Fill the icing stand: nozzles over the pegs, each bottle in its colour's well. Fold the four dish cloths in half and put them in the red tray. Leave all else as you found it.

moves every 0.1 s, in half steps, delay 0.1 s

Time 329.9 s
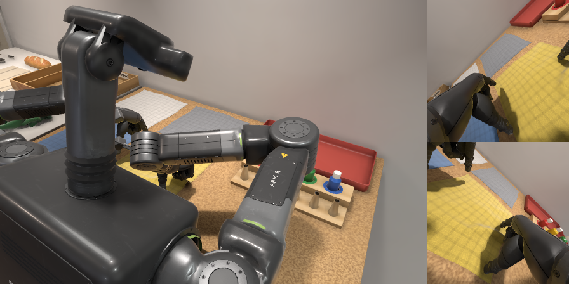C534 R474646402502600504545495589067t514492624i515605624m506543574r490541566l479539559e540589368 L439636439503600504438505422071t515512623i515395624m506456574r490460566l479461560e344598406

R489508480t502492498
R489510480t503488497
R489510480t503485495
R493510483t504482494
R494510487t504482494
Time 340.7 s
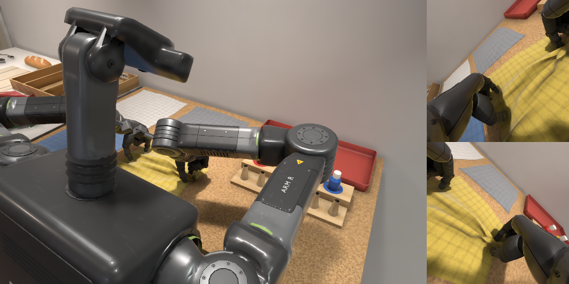C534 R483645412500600500545500589006t515530625i516558626m507543574r490540566l478539560e547590364 L442646438500600500437500422029t515484624i515423625m506456575r490460567l479461560e348600410

Rt500508499i501493499 Lt500495500i500504500
Rt499507499
Rt500506500i500496500 Li500505500
Rt500506500i500495499 Lt500494500
Rt500508499
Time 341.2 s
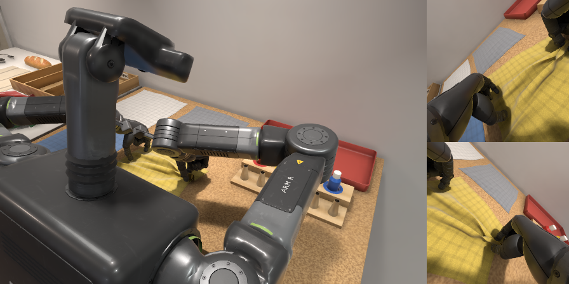C534 R483645412500600500545500589000t515535625i517553626m507543574r490540566l478539560e547590364 L442646438500600500437500422028t515483625i515424625m506456575r490460567l479461560e348600410

Rt500511497i501492498 Lt500494500i500505500
Rt502523492i504480492m500500498r500500498l501500498 Lt500499500i500505500
Rt503533485i506469484m500500497r500500497 L500506498i500506500
Rt504535483i507467482m500500497r500500497l501500497
Rm500500497r500500497 Lt501498499i501507499
Rm500500497r500500497l501500498 Li501508499
Rm500500497r500500497l500500498 Lt501496499i501504499r500500499
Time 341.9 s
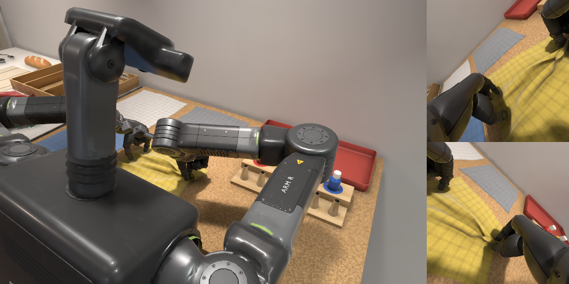C534 R483645412500600500545500589000t515537625i517552626m507544570r490540562l479539557e547590364 L442646438500600500437501422027t514484625i515426626m506456575r490460567l479461560e348600410

Rm500500497r500500497l500500498 Lt501485498i502516497m500500498r500500498l500500499
Rm500500497l500500498 Lt502474494i503526492m500500497r500500497l501500497
Rm500500497r500501497l500501498 Lt503470491i505531489m500500497r500500497
Rm500500497l500501498 Lt503477492i504522491m500500497r500500497l501500497
Rm500501498 Lt502483494m500500497r500500497
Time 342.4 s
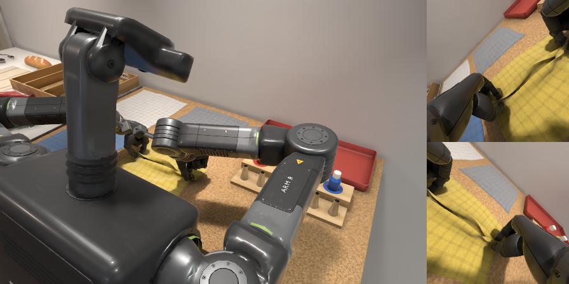C534 R483645412500600500545500589000t515538625i516552626m507544565r490540558l479540553e547590364 L442646438500600500437500422000t516462621i518448620m506456572r490460564l479461557e348600409

Rr500501499l500501499 Li501515494m500500497r500500497l500500498
Rm500501499l500501499 Lt502481493i503517493m500500497r500500497l500500498
Rr500501499l500501499 Lt503480492i504518492m500500497l500499498
Rr499501499 Lt503478491i503520491m500500497r500499497l500499498
Rr499501499 Lt503477490i504521490m500500497l500499498
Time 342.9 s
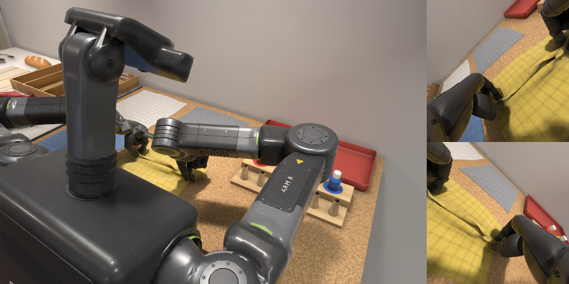C534 R483645412500600500545500589000t515538625i516552626m507545563r490542556l478541551e547590364 L442646438500600500437500422000t515462622i517448622m506456567r490460559l479460554e348600410

Lt503476490m500500497
Rr500501500 Lt503475489i504521489m500499498r499499499l500499499
Ll500499499
Lt503474489i504522489m500499499r500499499
Lr500499499
hold
Lt503472488i504523488r500499499
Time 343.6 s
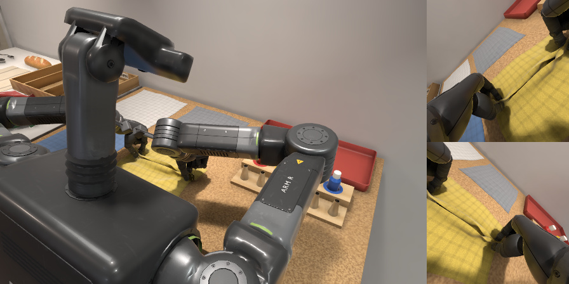C534 R483645412500600500545500589000t515538625i516552626m507545563r490543556l478542551e547590364 L442646438500600500437500422000t515464623i517450623m506455563r490458556l478458551e348600410

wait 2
Lt503471487i504523487
R501504496
hold
R499506496
Rt504531485i506471485m500500501r500500501l500500501
R499506494t502520493i503483493m500499505r500498503l501499504 Lt503470487
Rt500503498i500500499m500499506r500497508l501498506
Rt500496499i498508499m500498508r500499505l501498506
Rt500494499i497508499m500500507r500500502
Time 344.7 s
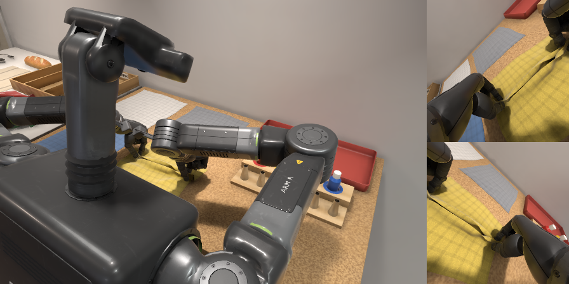C534 R483645411500600501545499589000t515538625i518554626m507544567r490541560l478540555e547590364 L442646438500600500437500422000t515464624i517450623m506455562r490457556l478458551e348600410

Rt500494500i498507499m500500502r500500502l500499502 Li504524487
Rt500493501m500500502r500499503l500500502
Rt500492501i498506500r500500502
Rt500490501i498506500r500500502 Lt503469486
Rt500489501i498506500
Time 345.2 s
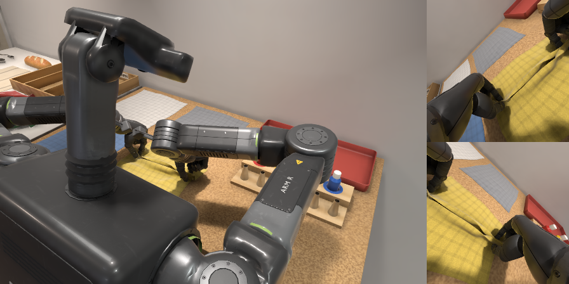C534 R483646411500600501545500589002t515535623i515562625m507543574r490540565l478539560e547590364 L442646438500600500437500422000t515465624i518451624m506455562r490457556l478458551e348600410

Rt500488501i498506500
Rt500487501i499506500 Li504524486
Rt500487501i499506500
Rt500486501i499506500
Rt500487501i500502501
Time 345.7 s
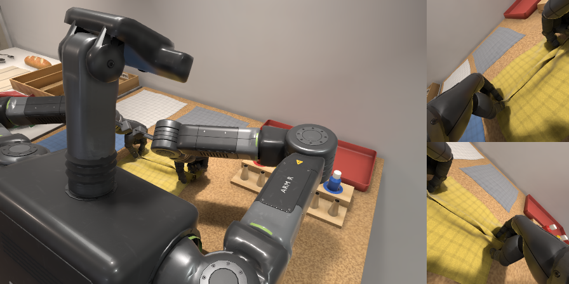C534 R483646411500600501545500589017t515525623i514571625m507543574r490540566l478539560e547590364 L442646438500600500437500422000t515465624i518451624m506455562r490457556l478458551e348600410

Rt500496501i501500501
Rt501508499i502492499m500500499r500500499l501500499
Rt501518497i502485497m500500497r500500497l501500497
Rt502523495i503481495
Rt501517496i501489497m500500498 L502504498
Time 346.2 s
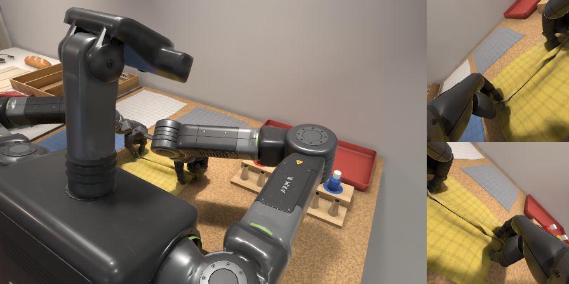C534 R483646411500600500545500589014t515525623i516566624m507543573r490540565l479539559e547590364 L442646438500600500437500422000t515465624i518451624m506455562r490457556l478458551e348600410

Rt500505499i500498500m500500499r500500499
R500500498t499492502i499508502m500500501r500500501l500500501
Rt499483503i499515503m499500502r500500502l500500502
Rt499481503i498515503
Rt499482503i498514502m500500502r500500502l500500502
